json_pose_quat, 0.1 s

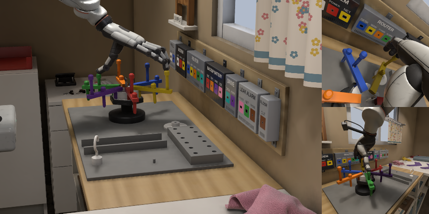R 597 42 165, 7 -4 -100, 93 -35 8, 136, tips 22 -53 149, 29 184 148, 6 185 148, -18 187 142, -45 180 115. Base. Camera 243 -1760 583, 23 93 -28, 97 -24 0
{"arm": {"position": [0.597, 0.042, 0.165], "rotation": [0.037, 0.822, 0.568, 0.015], "gripper": 0.136, "thumb": [0.022, -0.053, 0.149], "index": [0.029, 0.184, 0.148], "middle": [0.006, 0.185, 0.148], "ring": [-0.018, 0.187, 0.142], "little": [-0.045, 0.180, 0.115]}, "base": [0.000, 0.000, 0.000]}

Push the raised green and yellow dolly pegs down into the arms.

{"arm": {"position": [0.596, 0.042, 0.152], "rotation": [0.074, 0.819, 0.568, 0.034], "thumb": [0.021, -0.052, 0.149], "middle": [0.006, 0.185, 0.149], "ring": [-0.017, 0.186, 0.143]}}
